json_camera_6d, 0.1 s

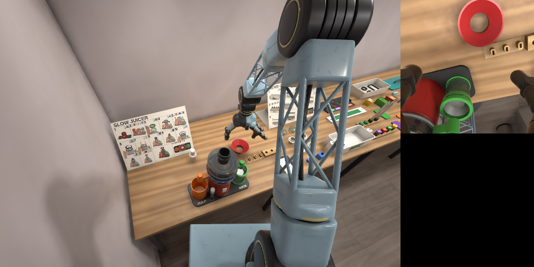R 221 15 1009, 3 66 75, 100 -6 2, 125, tips 0 -76 176, 30 123 159, 0 73 179, -30 125 157. Base. Camera 984, 0 -65 -76
{"arm": {"position": [0.221, 0.015, 1.009], "rotation": [-0.055, -0.753, 0.656, 0.998, -0.059, 0.016], "gripper": 0.125, "thumb": [0.000, -0.076, 0.176], "index": [0.030, 0.123, 0.159], "middle": [0.000, 0.073, 0.179], "ring": [-0.030, 0.125, 0.157]}, "base": [0.000, 0.000, 0.000]}

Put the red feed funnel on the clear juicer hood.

{"arm": {"position": [0.235, 0.018, 1.049], "rotation": [-0.090, -0.756, 0.648, 0.996, -0.086, 0.038], "gripper": 0.126, "thumb": [0.000, -0.076, 0.176], "index": [0.030, 0.125, 0.157], "middle": [0.000, 0.073, 0.178], "ring": [-0.030, 0.125, 0.157]}, "base": [0.000, 0.000, 0.000]}
